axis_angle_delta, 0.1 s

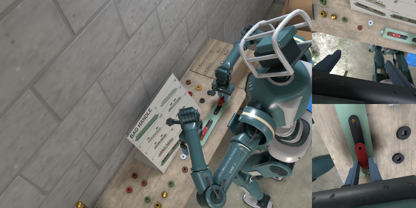R 316 -73 38, 0 0 -100, 100 1 0, 23. L 250 344 293, 0 0 -100, 0 -100 0, 110. Base. Camera -143 828 1493, 44 -39 -81, -83 -53 -19

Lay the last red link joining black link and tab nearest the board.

right position: 0.0 0.5 -0.6; rotation: 0.99 -0.11 -0.11 0.1; gripper: 0.0
left position: 0.0 0.0 0.0
base: 0.0 0.0 0.0
